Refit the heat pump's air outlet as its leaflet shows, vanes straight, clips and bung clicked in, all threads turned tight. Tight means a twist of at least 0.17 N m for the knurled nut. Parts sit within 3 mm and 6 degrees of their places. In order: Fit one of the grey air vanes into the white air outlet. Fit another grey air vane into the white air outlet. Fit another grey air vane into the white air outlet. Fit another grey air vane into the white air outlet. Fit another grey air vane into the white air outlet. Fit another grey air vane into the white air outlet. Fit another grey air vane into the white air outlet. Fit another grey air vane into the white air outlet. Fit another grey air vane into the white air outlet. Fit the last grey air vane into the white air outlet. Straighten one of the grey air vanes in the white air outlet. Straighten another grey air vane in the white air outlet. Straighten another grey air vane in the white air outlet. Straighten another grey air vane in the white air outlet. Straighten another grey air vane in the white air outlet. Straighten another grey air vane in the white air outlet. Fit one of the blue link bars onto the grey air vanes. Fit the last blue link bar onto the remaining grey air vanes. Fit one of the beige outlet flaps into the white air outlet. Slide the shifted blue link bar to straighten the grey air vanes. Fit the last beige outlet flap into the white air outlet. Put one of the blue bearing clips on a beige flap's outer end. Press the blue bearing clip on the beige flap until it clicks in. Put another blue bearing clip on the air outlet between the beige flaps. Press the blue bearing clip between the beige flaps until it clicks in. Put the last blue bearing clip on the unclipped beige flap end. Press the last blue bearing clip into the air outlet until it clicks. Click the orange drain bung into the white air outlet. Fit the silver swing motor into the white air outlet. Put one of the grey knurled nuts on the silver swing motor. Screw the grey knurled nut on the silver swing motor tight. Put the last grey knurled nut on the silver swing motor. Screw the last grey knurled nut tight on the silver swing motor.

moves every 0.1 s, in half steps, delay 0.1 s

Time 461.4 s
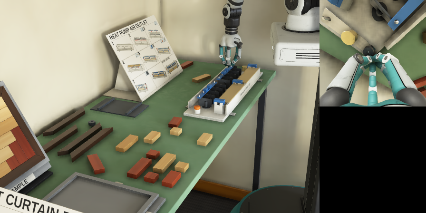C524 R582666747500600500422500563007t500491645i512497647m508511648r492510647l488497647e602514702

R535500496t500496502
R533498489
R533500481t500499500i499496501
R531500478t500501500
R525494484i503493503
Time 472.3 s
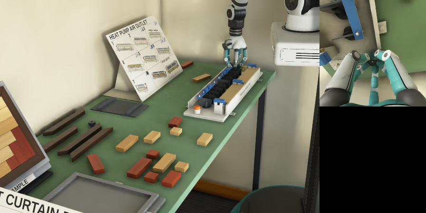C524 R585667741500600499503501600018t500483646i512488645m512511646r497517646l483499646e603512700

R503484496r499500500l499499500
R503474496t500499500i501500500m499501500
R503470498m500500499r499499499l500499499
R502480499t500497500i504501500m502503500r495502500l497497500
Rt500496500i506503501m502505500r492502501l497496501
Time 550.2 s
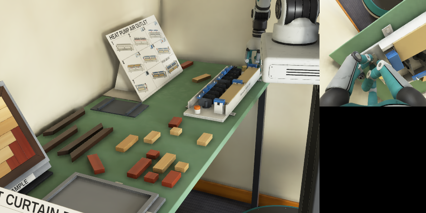C524 R608667730495600491408499538010t500490644i480507593m509512645r491512645l486495645e611523674

Rt500524482m490488489r509487489l515505489
Rt500524481m489488487r508487489l515504489
Rt500525476m489489488r508486489l516502489
Rt500527476m489489489
Rt500526479m489490490
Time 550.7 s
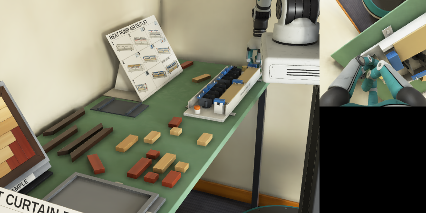C524 R609666729496600491408499538000t500497643i480507593m507504640r497508641l489499641e611523674

Rm489490490
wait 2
R494504501499514498500
R494504501499532498500
R494504501500548496500
R494504501499560494500
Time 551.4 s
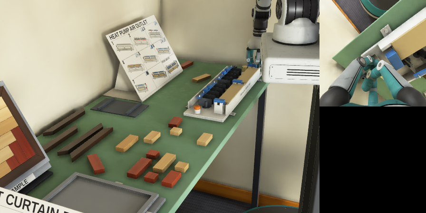C524 R609666729496600491412501548000t500498643i480507593m507504640r497509641l489500641e611523673

R494504501497566495500
R494504501498566497500
R494506501500560496500m489490490
R494506501500552496500
R494506501498542497500
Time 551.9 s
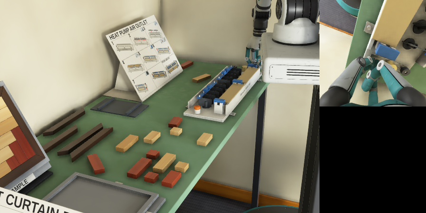C524 R609666729496600492456506589000t500499643i480507593m507505640r497509641l489500641e611522673

R495506503499532498500
R495504503499520498500
R495504503500512500500
hold
hold
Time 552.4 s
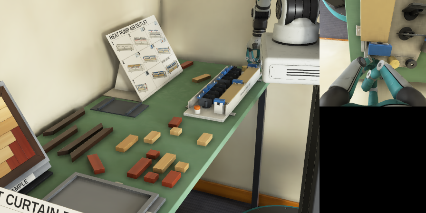C524 R609666729496600491476508597000t500498643i480507593m508505640r497509641l489500641e611523673

R495506503502500499500
hold
hold
R497506502501484502500
R497504502502472503500
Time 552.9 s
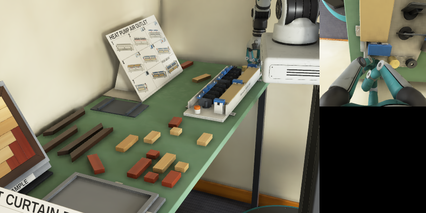C524 R609666729496600491474508596000t500498643i480507593m508505640r497509641l489500641e611523673

R496504505502478503500
hold
hold
Rt500513490m500506505r496501504l496495505
Rt500484504m506513507r490509506l489493506
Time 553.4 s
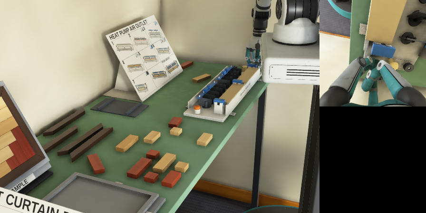C524 R609666729496600491462507592000t500499643i480507593m508505640r497509641l489500641e611523673

R497506502r490508504l490493504
Rt500484504
Rt500484502m502504501
Rt500490499m504508502
Rt500497499m505512503
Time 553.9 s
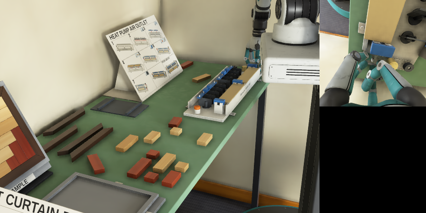C524 R608667730495600492462506592023t500481647i480507593m511514645r487517646l479493646e611523674

Rt500501500m507515504
Rm508516505
Rm509515505
Rt500501500m509512505
Rm510508504
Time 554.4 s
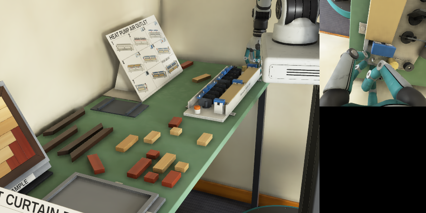C524 R609666729495600492462506592030t500477647i480507593m512521647r487518646l478493646e611523673

R496502500499498498500m510505504
R496500500499488498500m510501503
R495500498500474500500m509499503
R494500497502450503500m509497501
R495500496503428505500m509496500
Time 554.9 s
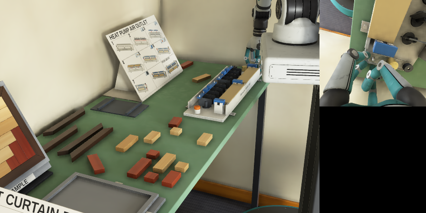C524 R609666730496600492454505589029t500478646i480507593m513519648r487518646l478493646e611523673

R496500497503420505500m503499498
R499500498503426505500m495501498
R499502498503444505500m493502499
R501502497502464503500m494502500
R501500497501482502500
